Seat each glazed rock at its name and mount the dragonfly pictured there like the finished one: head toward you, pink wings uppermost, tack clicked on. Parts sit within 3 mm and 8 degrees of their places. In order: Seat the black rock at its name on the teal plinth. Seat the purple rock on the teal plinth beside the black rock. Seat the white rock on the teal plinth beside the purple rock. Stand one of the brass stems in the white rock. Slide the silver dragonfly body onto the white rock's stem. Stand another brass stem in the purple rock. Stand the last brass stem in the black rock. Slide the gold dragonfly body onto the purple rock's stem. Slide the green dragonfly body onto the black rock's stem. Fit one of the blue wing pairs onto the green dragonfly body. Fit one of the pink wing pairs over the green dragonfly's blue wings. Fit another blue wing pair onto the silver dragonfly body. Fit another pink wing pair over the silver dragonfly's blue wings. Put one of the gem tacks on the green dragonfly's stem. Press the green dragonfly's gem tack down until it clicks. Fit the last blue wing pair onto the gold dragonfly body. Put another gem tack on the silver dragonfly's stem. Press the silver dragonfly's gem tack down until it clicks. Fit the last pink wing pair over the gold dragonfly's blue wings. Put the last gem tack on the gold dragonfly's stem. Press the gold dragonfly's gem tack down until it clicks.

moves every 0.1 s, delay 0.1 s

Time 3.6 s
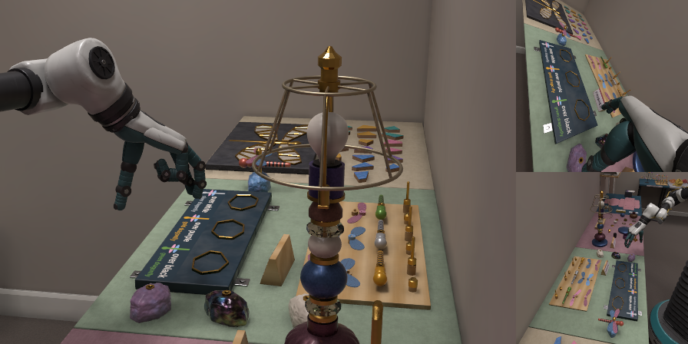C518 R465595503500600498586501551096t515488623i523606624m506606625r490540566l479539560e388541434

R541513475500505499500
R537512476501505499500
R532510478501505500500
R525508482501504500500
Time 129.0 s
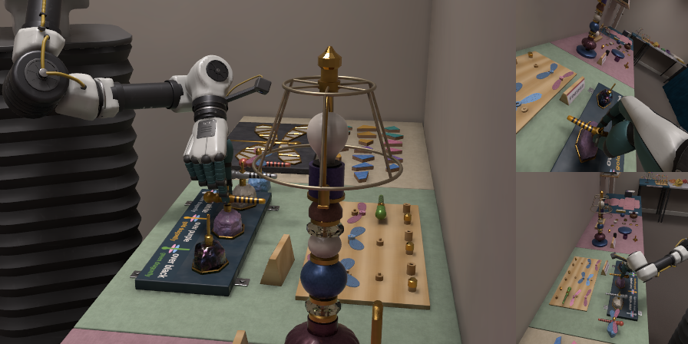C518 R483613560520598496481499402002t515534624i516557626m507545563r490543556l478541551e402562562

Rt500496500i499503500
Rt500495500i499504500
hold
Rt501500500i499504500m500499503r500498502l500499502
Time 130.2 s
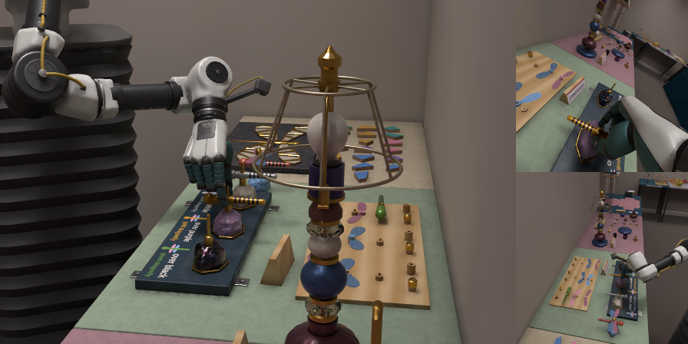C518 R483613560520598496481499402009t515530624i515564626m507543571r490541565l479539558e402562562

R501488501m500500502r500500501
R505483503500497501500i500505500m500500502
R512484505500492501500
R520486508500488501500
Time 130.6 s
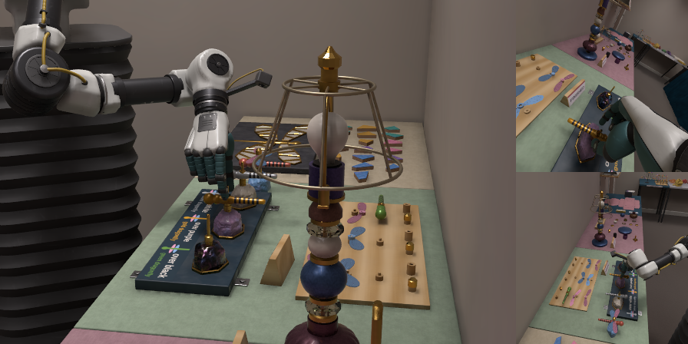C518 R484608560519598496484499401016t515525624i515569625m506543573r490541566l479539559e403561560

R526490510500485502500
R530492511500482503500
R531494511500480503500
R532495511500480502500
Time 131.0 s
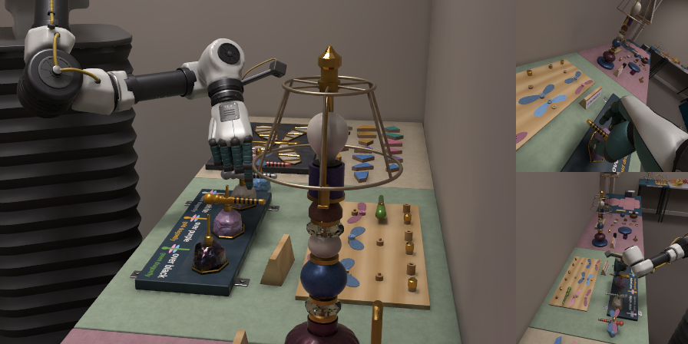C518 R495605564516599500506499400017t515525624i515569626m506543574r490541566l479539559e409561561

R532495511500480502500
R532496512499480502500
R533497512499480502500
R532498512499480502500
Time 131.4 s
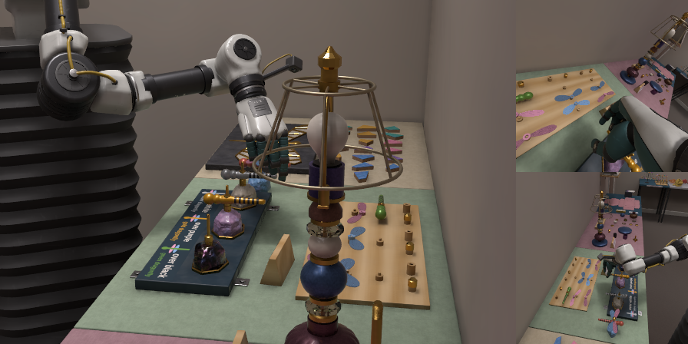C518 R508604568512599504534500406017t515525624i515569626m506543574r490541566l479539559e415564564

R532499511499480502500
R532500512499480501500
R532500512499480501500
R531500512499480501500
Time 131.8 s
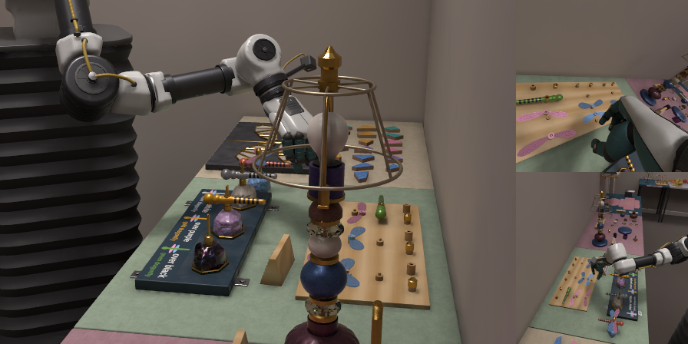C518 R523604573507600506562500421017t515525624i515569626m506543574r490541566l479539559e425566571

R531500511498481502500
R531501512498481502500
R532502512498480501500
R531504512498480501500
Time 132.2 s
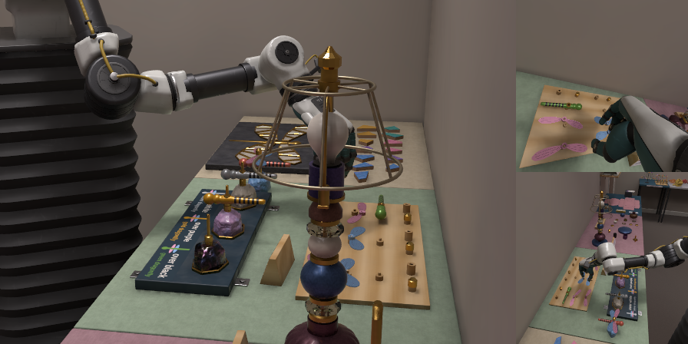C518 R534605577503600505579501438017t515525624i515569626m506543574r490541566l479539559e432566576

R531505511498480500500
R531506512498480500500
R531508511498480500500
R528512511498482500500
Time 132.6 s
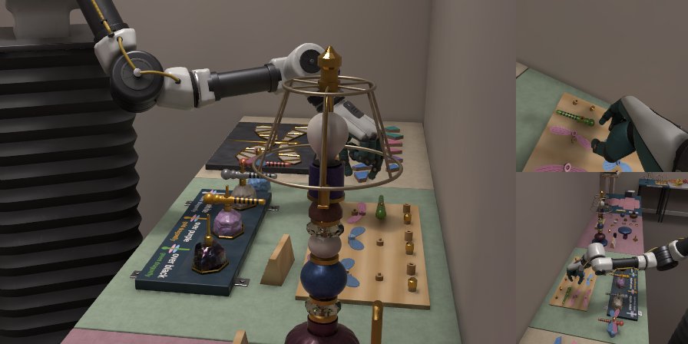C518 R549608581501600503594500466017t515525624i515570626m506543574r490541566l479539559e445564584

R525517510498484500500
R518518507498488500500
R510517505499493500500
R503512502499497500500
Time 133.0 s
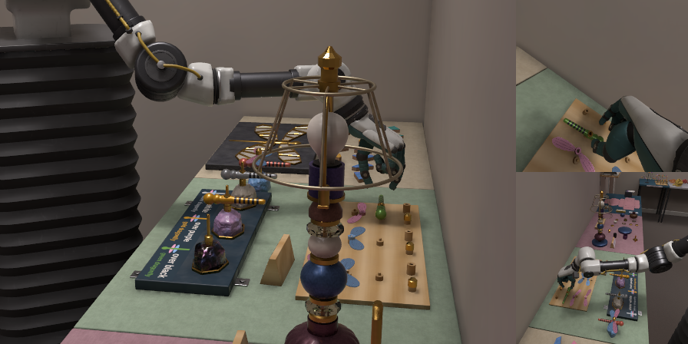C518 R557615584499600501599501483017t515525624i515570626m506543574r490541566l479539559e452562590

R500505501
hold
hold
hold
hold
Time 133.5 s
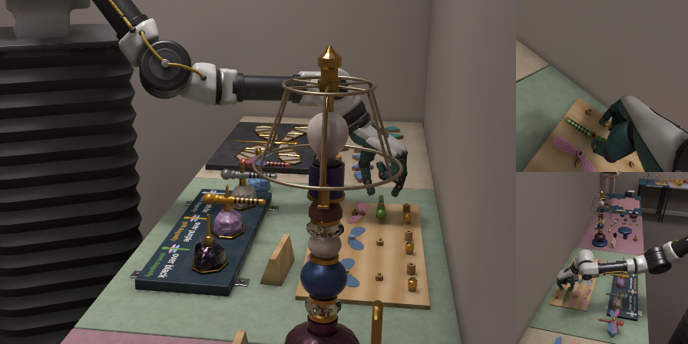C518 R558618584499600500599501484017t515525624i515569626m506543574r490541566l479539559e454561592

R498498500
R497497500
R497497500
hold
hold
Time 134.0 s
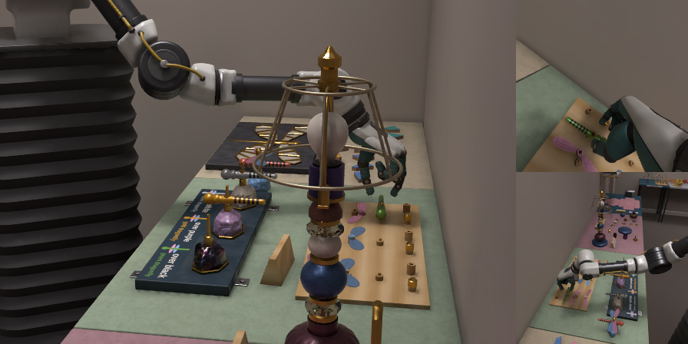C518 R557618584499600500599501484017t515525624i515569626m506543574r490541566l479539559e453562592

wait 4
R499504500500500499500
R498510500
R498514500
R499513500
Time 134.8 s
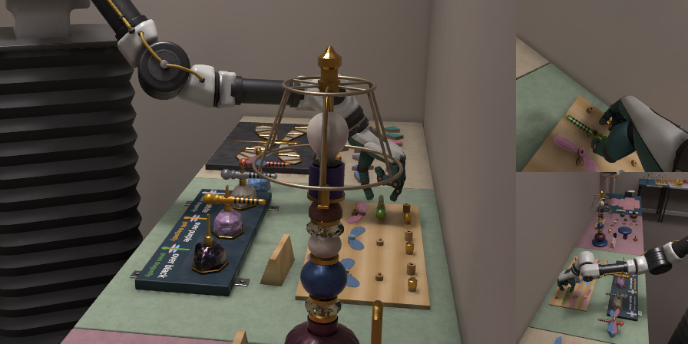C518 R557622584500600500599500484017t515525624i515569626m506543574r490541566l479539559e453562593

R499511500
R498507500
R498503501
hold
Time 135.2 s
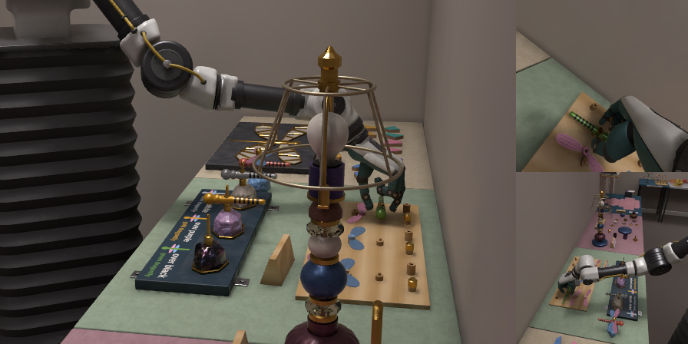C518 R557626584500600500599500484017t515525624i515569626m506543574r490541566l479539559e454562594

R499498501500501500500
Rt500504501i500494500
hold
Rt500505500i500494500
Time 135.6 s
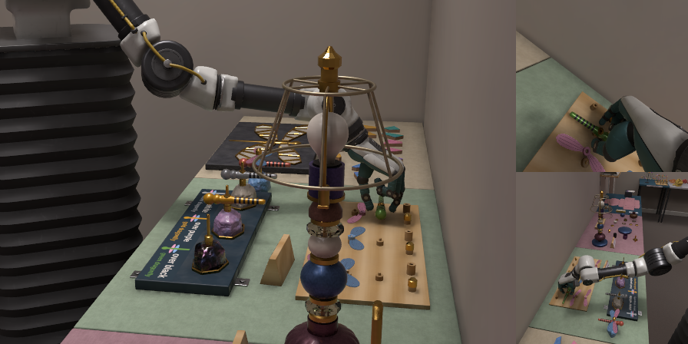C518 R557626584500600500599500483014t515526625i515567626m506543574r490541566l479539559e454561595

Rt500506500i500493500
Rt500506500i500494500
Rt500505500i501493500
Rt500506500i501493500
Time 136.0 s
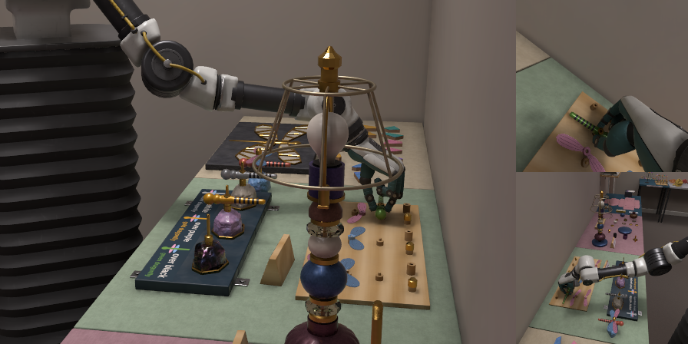C518 R557626584500600500599500483004t515533625i516559626m506543574r490541566l479539559e454561595

Rt500504498i501495498
Rt501510497i502490496m500500498r500500498l500501498
Rt502515494i503486493m500500497r500500497l501500497
Rt502515495i502485494m500500497l501501497
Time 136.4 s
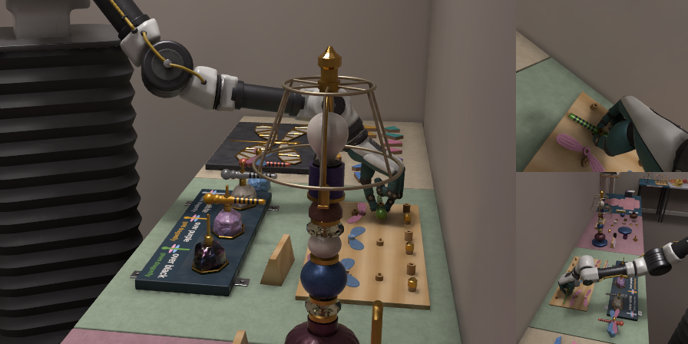C518 R557626584500600500599500483002t515534625i516557626m506543573r490541565l478539558e454562595

Rt502516495m500500497r500500497l501501498
Rt502515495i502485495m500500497r500500497l501500498
Rm500500497l500500498
Rm500500497r500500497l500500498
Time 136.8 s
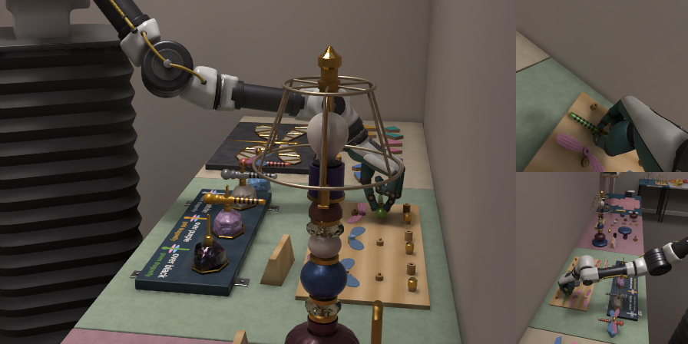C518 R557626584500600500599500483001t515535624i516557626m506543569r490541561l479540555e454562595

hold
R499495500m500500497r500501497l500501498
R498490500
R498485500m500500497l500501498
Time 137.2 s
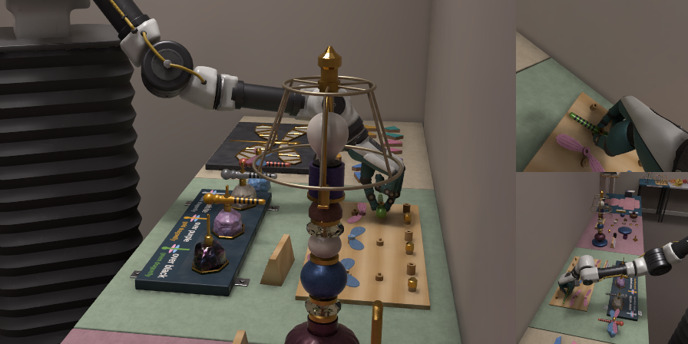C518 R557625584500600500599500483001t515535624i516557626m506544566r490541558l479541553e454562595

R499482501m500501498r499501498
R499479501
R499478500
R499482500
